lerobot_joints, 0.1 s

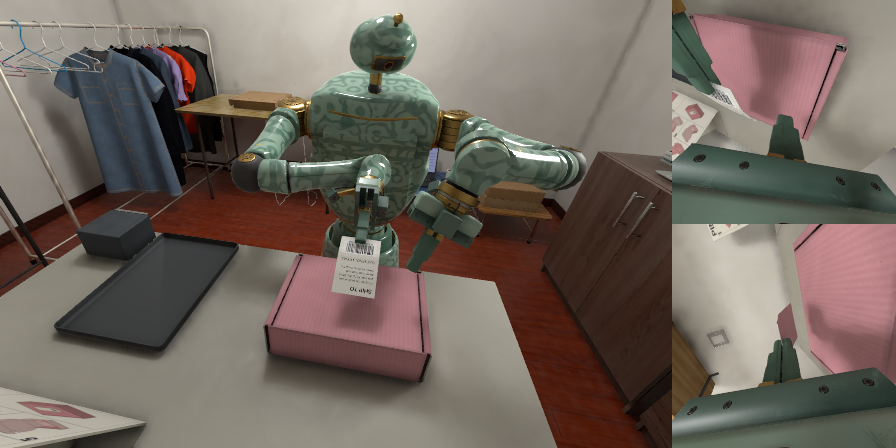R joints 96 9 -88 114 53 -133 49, 593 24 929, 96 0 -27, -27 1 -96, 0. L joints 107 40 -77 96 115 -89 80, 629 126 916, 29 -37 -89, 11 93 -35, 0. Torso joints 157. Base. Camera 1070 46 1266, -83 -13 -54, -17 98 4
{"right_j1.pos": 96.2, "right_j2.pos": 8.9, "right_j3.pos": -88.4, "right_j4.pos": 114.0, "right_j5.pos": 53.4, "right_j6.pos": -133.1, "right_j7.pos": 49.1, "right_grip.pos": 0, "left_j1.pos": 107.4, "left_j2.pos": 39.8, "left_j3.pos": -76.8, "left_j4.pos": 95.9, "left_j5.pos": 115.2, "left_j6.pos": -89.5, "left_j7.pos": 79.5, "left_grip.pos": 0, "t1.pos": 157.4, "forward.pos": 0.0, "left.pos": 0.0, "turn_left.pos": 0.0}

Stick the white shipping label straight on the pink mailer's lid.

{"right_j1.pos": 94.8, "right_j2.pos": 9.1, "right_j3.pos": -89.8, "right_j4.pos": 113.0, "right_j5.pos": 52.1, "right_j6.pos": -130.9, "right_j7.pos": 48.7, "right_grip.pos": 0, "left_j1.pos": 107.1, "left_j2.pos": 34.6, "left_j3.pos": -77.2, "left_j4.pos": 90.8, "left_j5.pos": 113.6, "left_j6.pos": -88.9, "left_j7.pos": 79.1, "left_grip.pos": 0, "t1.pos": 157.3, "forward.pos": 0.1, "left.pos": 0.1, "turn_left.pos": 0.0}
